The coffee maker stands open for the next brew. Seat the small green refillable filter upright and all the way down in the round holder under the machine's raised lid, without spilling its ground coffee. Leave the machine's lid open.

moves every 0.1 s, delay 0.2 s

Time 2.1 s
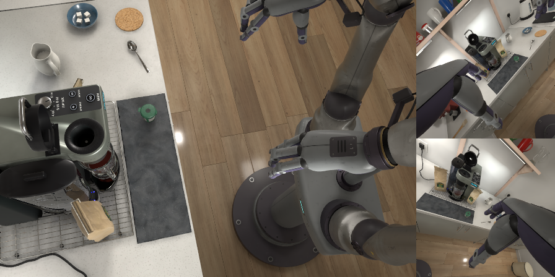C569 R545663372500600501401500510106t516488636i528615637m505616638r482616634 L559662302499600501599501489105t517512636i528385637m505384638r482384634

hold
Lm500501500
Lm500519500r501510502
Lm500542495r504541499
Lm500565476r506569479
Li500501500m500560461r505570459
Lr503543463
Lr501517478
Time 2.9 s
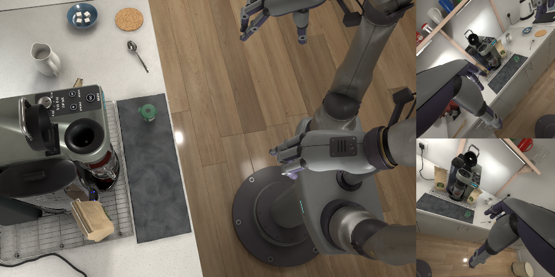C569 R545663372500600501401500510106t516488636i528615637m505616638r482616634 L559662302499600501599501489079t517512636i528385637m506449618r488450618

Lm500504494r500505490
Li500501500r500504491
L496505504498501501500t500494501i499509501
L489513511496503503500t500489501i499514501
L482520518493505505500t500488501i499514501
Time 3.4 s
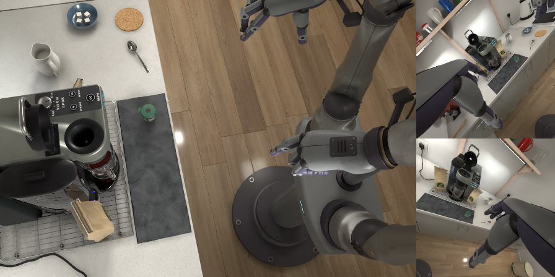C569 R545663372500600501401500510106t516488636i528615637m506616638r482616634 L558663302499600500599501489069t517511636i528389638m505463599r489469590

L477526523491506507500t500488500i499512500
L474531527490507509500t500489500i500504500
L472534529489508509500t500495500i500503500
L472534529489508509500t500499500i500500499
L471534530489508509500t500492500i499510500m500501498r500500498
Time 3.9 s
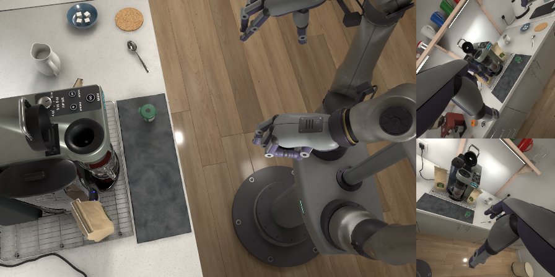C569 R545663372500600501401500510106t516488636i528615637m505616638r482616634 L545677315485597483597511476043t517494637i527404638m505464599r489470588

L471534529489508510500t500498500i500501500m500500499r500499500
L471535530489508510500t500491500i499510500m500501498r500500499
L472535529489509509500t500502500i501497500m500500501r500500501
L471535529489509509500
L471535529489508509500
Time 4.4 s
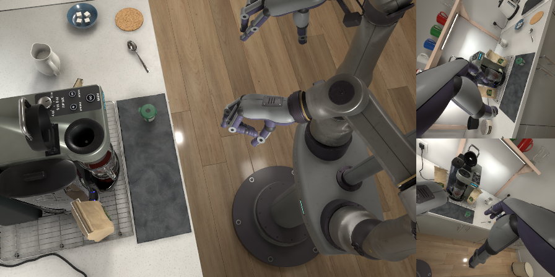C569 R545663372500600501401500510106t516488636i528615637m505616638r482616634 L529696330465587467589520459033t517488637i526412638m505464597r489469588

L471535529489508509500
L470536529489508510500i500499500
L471535528490508510500
L471535528490509509500
L470536528489509509500
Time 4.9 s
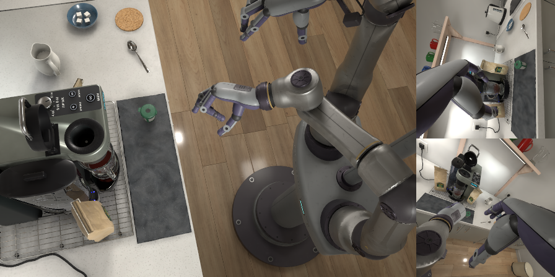C569 R545663372500600501401500510106t516488636i528615637m506616638r482616634 L512714346445571456578524442040t517491637i526407638m505464599r489469588

L470536528489508509500
L471534527489508510500
L471534527489508510500
L470535528489508509500
L471534526489508509500
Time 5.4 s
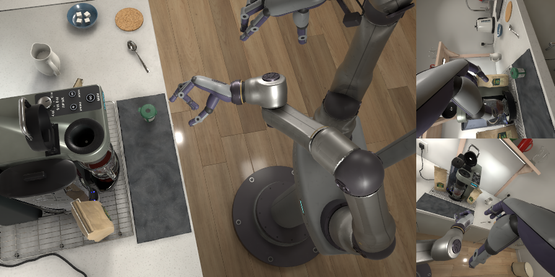C569 R545663372500600501401500510106t516488636i528615637m505616638r482616634 L496733361428550452564522426040t517492637i526406638m505464599r489469588

L474530524490508509500
L477526520492507508500
L481520515494505506500
L488512510496503504500
L495505504
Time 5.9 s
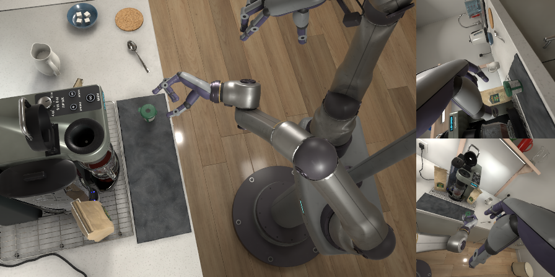C569 R545663372500600501401500510106t516488636i528615637m505616638r482616634 L482747374416531455552516416040t517492637i526406638m506464599r489469588

hold
L500500500
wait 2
L499500500
L496504499t500501500
L493510497t500491500i499510500m500500498r500500498
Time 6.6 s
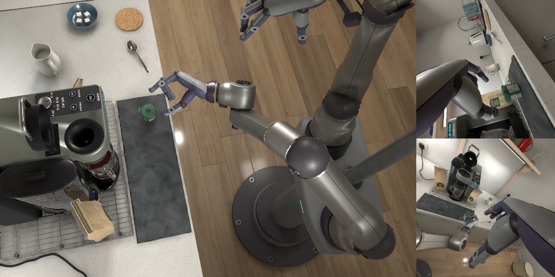C569 R545663372500600501401500510106t516488636i528615637m505616638r482616634 L480749375415529455550516415040t517492637i526406638m505464599r489469588

L490515496t500499500i500502500m500499500r500499500
L488516495t500495500i500506500r500500499
L488516495t500501500i500498500r500500501
L491512497
L493509498
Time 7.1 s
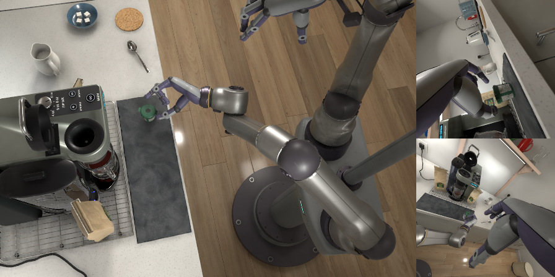C569 R545663372500600501401500510106t516488636i528615637m505616638r482616634 L475756373416529455550516415033t517487637i526412638m506463598r489469588

L496505498
L498502499
hold
hold
hold
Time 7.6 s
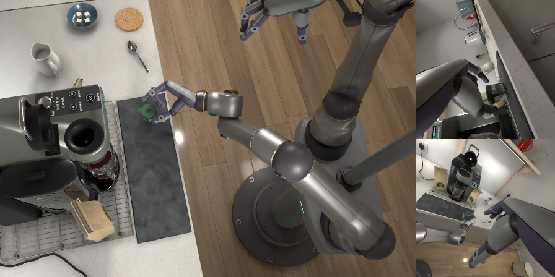C569 R545663372500600501401500510106t516488636i528615637m505616638r482616634 L473759372415529455550516415035t517488637i526410638m506463598r489469588

Lt500495500i500505500
L500501500t500489500i499511500
Lt500489500i499512500
L499501499t500490500i499511500
Lt500502500i500502500
Lt500498499i499505499m500501499r500500499
Lt501492498i499509497m500502495r500501495
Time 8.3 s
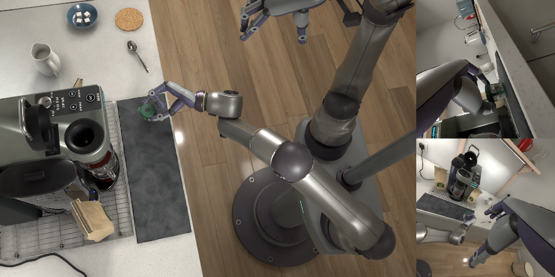C569 R545663372500600501401500510106t516488636i528615637m506616638r482616634 L473759372415529455550516415021t516479637i525420639m506463598r489469588

Lt501487498i499512497
Lt501488498m500502495r500501495
L500499500t501487498i499512498m500502495r500501495
L500493500m500502495r500501495
L500485501i499512497m500502495r500501495
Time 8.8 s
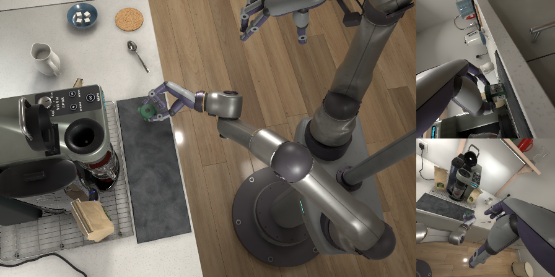C569 R545663372500600501401500510106t516488636i528615637m505616638r482616634 L473759372415529455550516415018t516479637i525423638m506466593r489470583

L500476501m500501495r500501495
L500468499m500501495r500501495
L500460496m500501495r500501495
L499454492m500501495r500500495
L500451487
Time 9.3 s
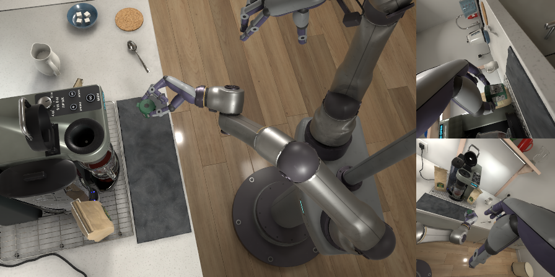C569 R545663372500600501401500510106t516488636i528615637m505616638r482616634 L473747372415529455550516415017t516479637i525423638m506468585r489472575

L501452482t503487498m500500496
L501453480
L500454479
L501454480
L501454480
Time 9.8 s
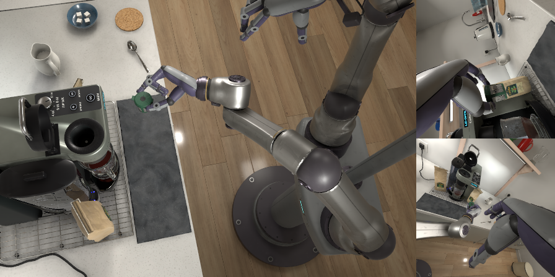C569 R545663372500600500401500510106t516488636i528615637m505616638r482616634 L473721363415529455550516415017t516479637i525423638m505468579r489472571

L501454480
L500453479
L498456479
L494456476
L486463473
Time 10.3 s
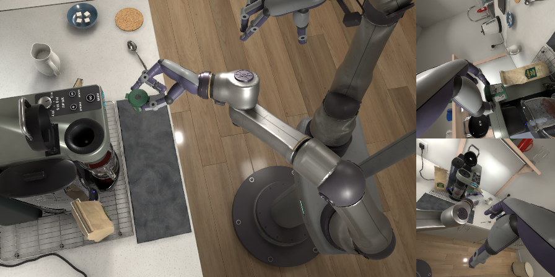C569 R545663372500600500401500510106t516488636i528615637m505616638r482616634 L473696352416529455550516415017t516479637i525423638m505468579r489472571

L478470471
L472480470
L472489473
L474495478
L481497485
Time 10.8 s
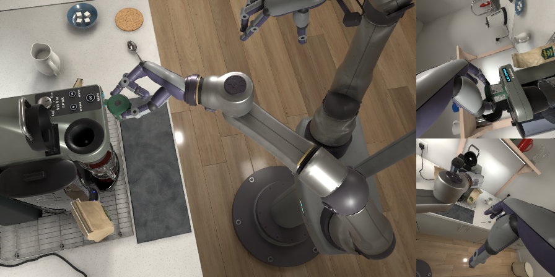C569 R545663372500600501401500510106t516488636i528615637m505616638r482616634 L463680337416530455551515415017t516479637i525423638m505468579r489472571

L489500492
hold
hold
hold
hold
